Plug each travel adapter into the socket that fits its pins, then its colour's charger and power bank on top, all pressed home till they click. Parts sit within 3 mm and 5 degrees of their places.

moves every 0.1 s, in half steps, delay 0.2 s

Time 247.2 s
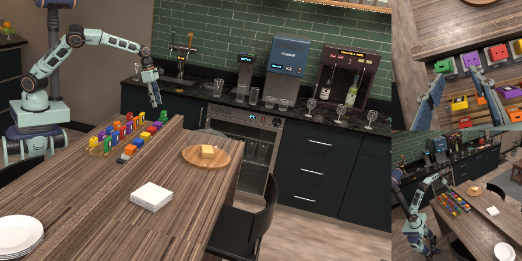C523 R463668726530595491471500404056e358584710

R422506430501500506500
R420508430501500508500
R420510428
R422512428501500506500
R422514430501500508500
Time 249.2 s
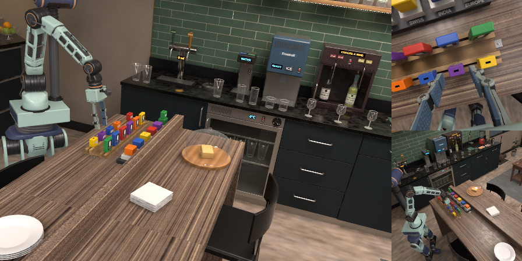C523 R404684671517598495470500405056e321569702

R502542502500498500500
R502548502
R500540500
R500526500
hold
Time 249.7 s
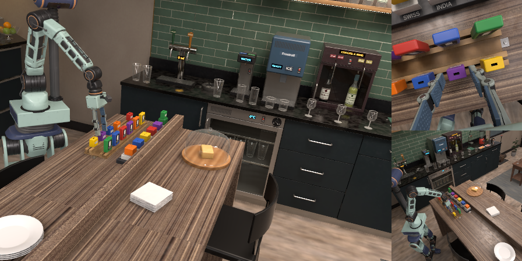C523 R404693672516599495472500404056e325571697

R500502500
hold
R500500500500500500460
R500500500500500500460
R500500500500500500460
R500500500500500500460
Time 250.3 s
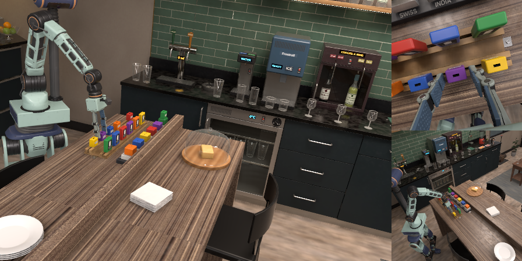C523 R404696672517598495472500404056e326572696

R500500500500500500460
hold
hold
hold
hold
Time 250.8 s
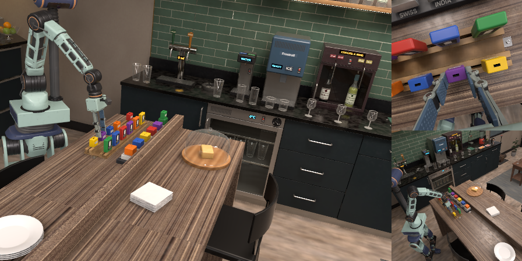C523 R404696672517598495472500404039e326572696

hold
R500492500
R502482500
R506468499
R510454501
R521440507
R533434518
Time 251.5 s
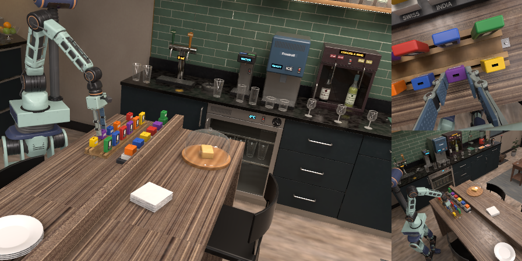C523 R405691671516599495472500404039e324571699

R545440532
R556446545
R567458551
R574468555
R578478556
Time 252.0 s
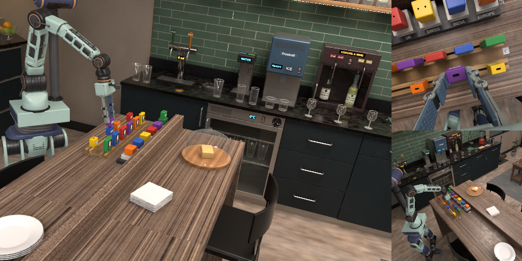C523 R416674679516599495472500404039e327571701

R582484556
R584488557
R582492558
R582494556e566536497
R584498555e571542501
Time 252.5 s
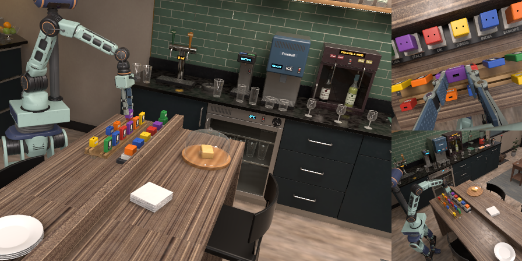C523 R436669694516599495472499404039e340576699

R584502555e572546510
R582508556
R576514552
R564516544499502496500
R546516530
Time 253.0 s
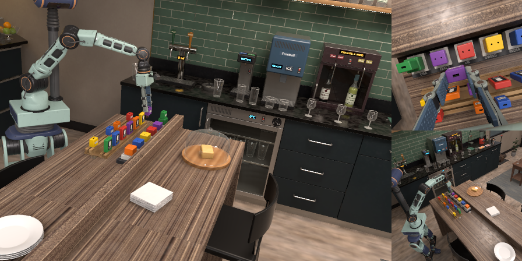C523 R459670709515599495472499404039e361589701

R529514518
R513512508
R504508501
hold
hold
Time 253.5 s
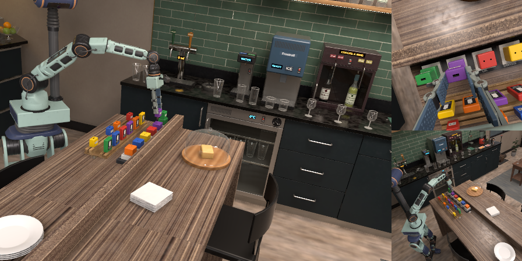C523 R470674717517598494471499404039e371597706

R500500500
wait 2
R500506498
R500512498
R502514498
R500512500
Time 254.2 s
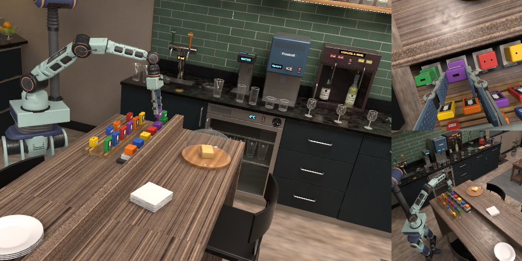C523 R470675717517598494471499404039e371597706

R500510500
R500508500
R500508500
R500508500
R500508500
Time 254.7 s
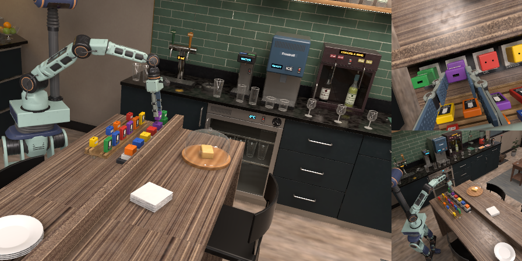C523 R470678716517598494471499404039e372598706

R500508500
hold
hold
R500506500
R500514500
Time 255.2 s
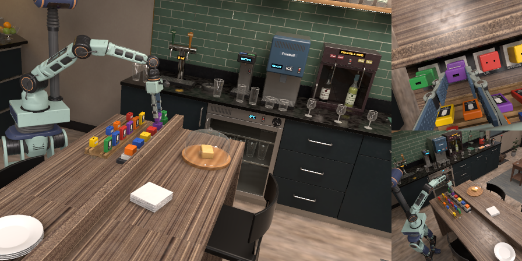C523 R470680716517598494471499404039e372598706

R500522500
R500528500
R500534500502500502500
R500542500503500504500
R500542500
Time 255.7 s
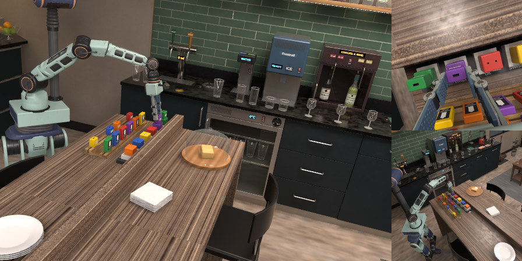C523 R470683716518598494471500404039e372599705

R500548500
R500550500
R500548500
R500542500
R500534500
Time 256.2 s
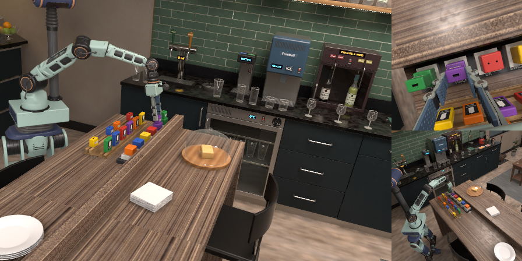C523 R470684716518598494471500404039e373599705

R500520500
R500508500501500504500
R498498500500500502500
R498492500
R498490500
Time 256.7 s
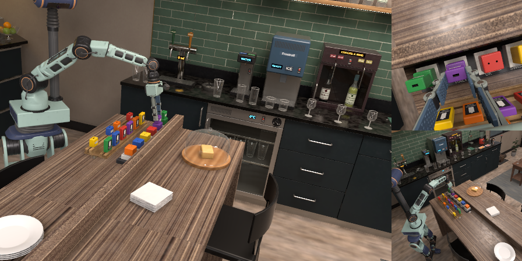C523 R470684716517598495471500404039e372599705

hold
hold
R498490500500500500514
hold
hold
